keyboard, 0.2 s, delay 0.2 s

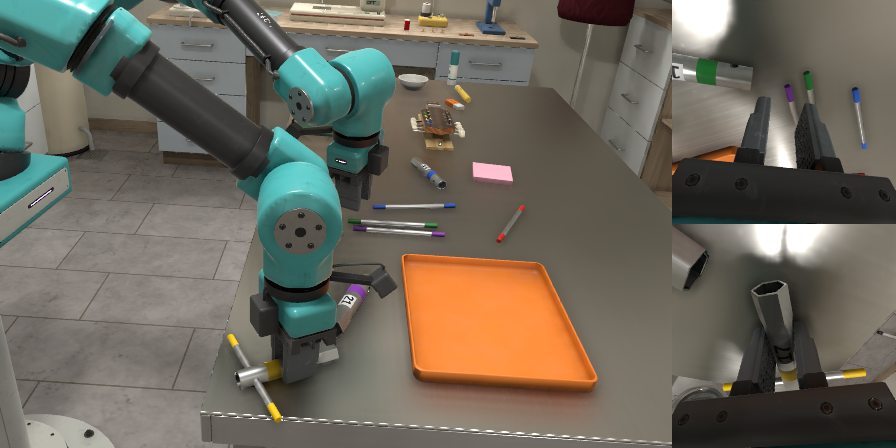R -20 482 569, 0 100 -1, 46 -1 -89, 20. L 52 427 903, 4 99 15, 45 -15 88, 26. Camera 497, 3 47 88, 100 -6 0

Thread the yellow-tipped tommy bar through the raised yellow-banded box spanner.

R> x20 L> d7 f3 w3 k2 q7
